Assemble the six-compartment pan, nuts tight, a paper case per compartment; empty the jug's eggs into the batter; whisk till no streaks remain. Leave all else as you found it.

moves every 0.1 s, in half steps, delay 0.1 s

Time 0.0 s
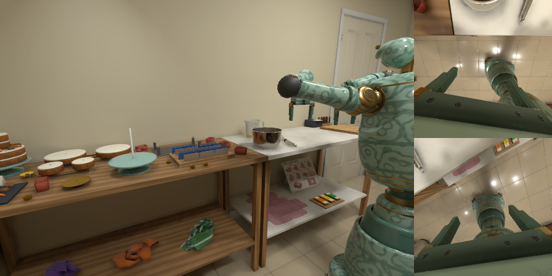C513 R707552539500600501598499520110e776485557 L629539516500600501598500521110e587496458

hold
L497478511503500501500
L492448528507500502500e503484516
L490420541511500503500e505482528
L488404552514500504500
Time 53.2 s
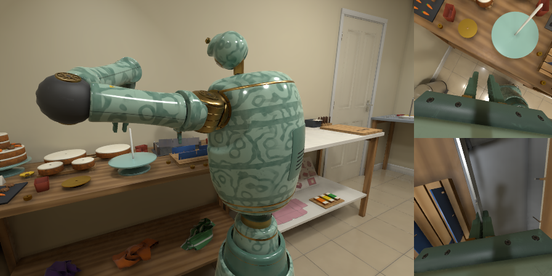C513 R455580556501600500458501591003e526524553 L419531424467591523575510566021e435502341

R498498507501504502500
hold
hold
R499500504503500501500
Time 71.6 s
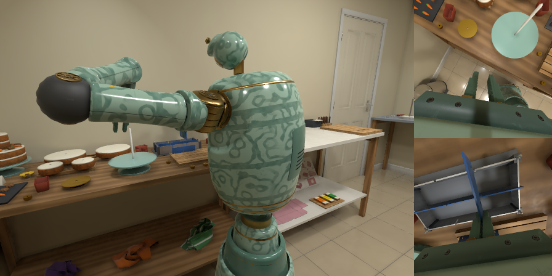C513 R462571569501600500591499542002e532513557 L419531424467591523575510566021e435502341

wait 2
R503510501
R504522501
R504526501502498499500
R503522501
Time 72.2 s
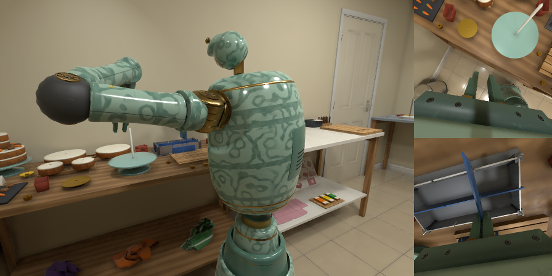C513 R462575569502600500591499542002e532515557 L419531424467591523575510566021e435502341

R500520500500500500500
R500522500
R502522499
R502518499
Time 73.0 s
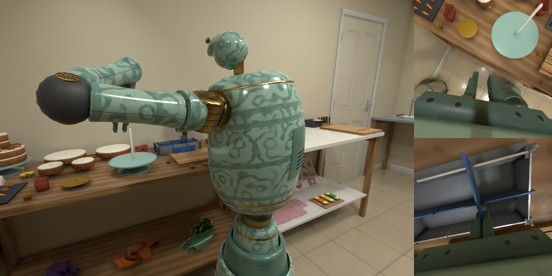C513 R462583569502600500591498542003e532520556 L419531424467591523575510566021e435502341

hold
hold
hold
R502506499
R500504500
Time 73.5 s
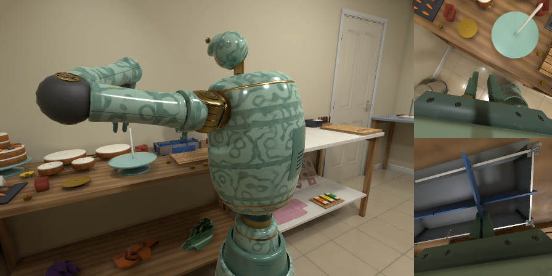C513 R462584569502600500591499542002e532520556 L419532424467591523575510566021e435502341

hold
R499502498
R502502499
R504502501
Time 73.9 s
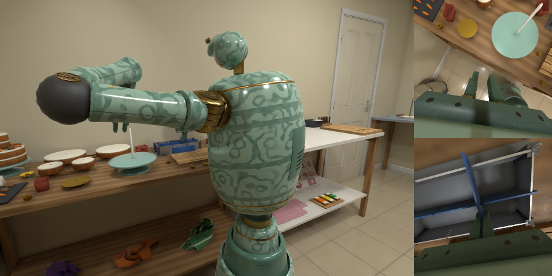C513 R462584569502600500591498542002e532520556 L419532424467591523575510566021e435502341

R503502503
hold
R502502499
R503502497
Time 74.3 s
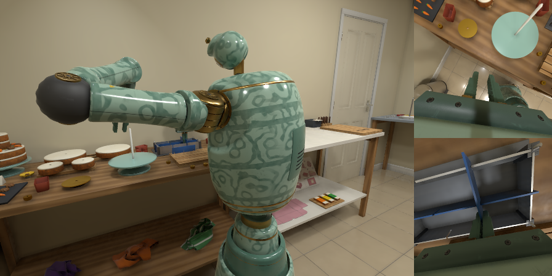C513 R462584569502600500591498542002e532520556 L419531424467591523575510566021e435502341

hold
R502498499
R500500500
R500504500
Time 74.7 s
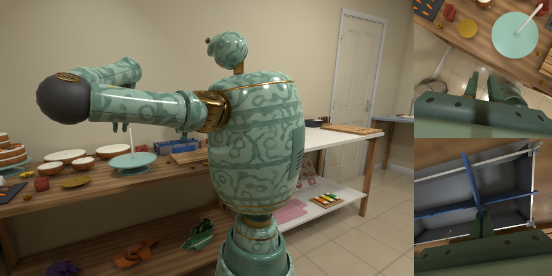C513 R462584569502600500591498542002e532520556 L419531424467591523575510566021e435502341

hold
hold
hold
R502512499
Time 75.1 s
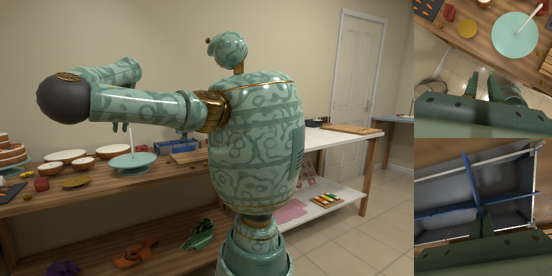C513 R462585569502600500591498542002e532520556 L419531424467591523575510566021e435502341

R503526501
R503526501
R502518499
R502510499
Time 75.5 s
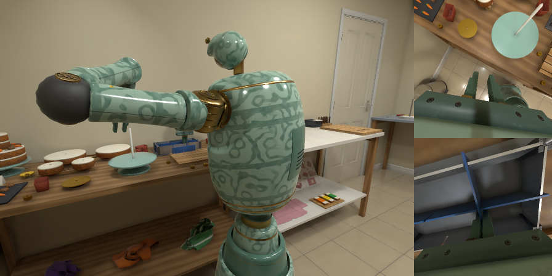C513 R462590569501600501591498542003e532523556 L419531424467591523575510566021e435502341

hold
hold
R502504499
R502502499497500499520
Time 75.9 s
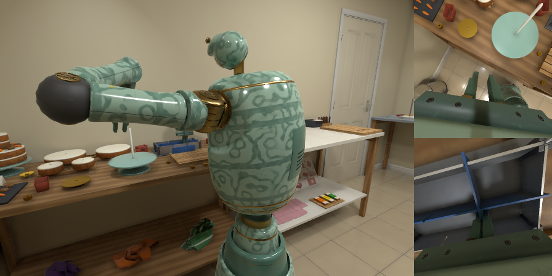C513 R462590569501600501591498542003e531523556 L419531424467591523575510566021e435502341

R502500499
hold
R499496498500500500500
R499492498
